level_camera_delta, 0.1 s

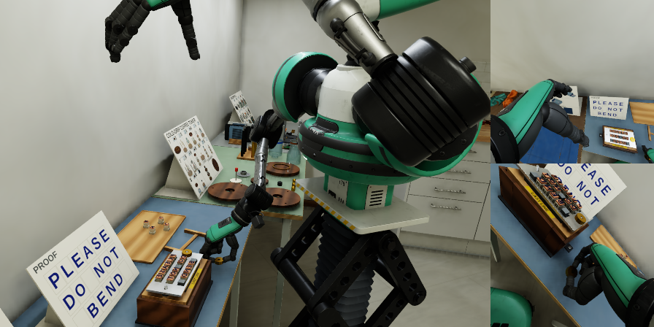R -40 587 894, 0 100 -1, -99 0 -14, 9, tips 18 29 106, 18 63 108, 6 43 67, -10 40 60, -21 40 54. L -135 16 582, -12 94 33, 94 0 34, 96, tips 15 12 123, 21 -106 124, 4 -106 125, -13 -107 122, -28 -104 102. Base. Camera 611, 2 31 95, 100 -6 0

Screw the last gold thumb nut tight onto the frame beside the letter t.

R500454499500501500491t500505498i501493497m500500497r500500497l500500498 L500500500 B500500500
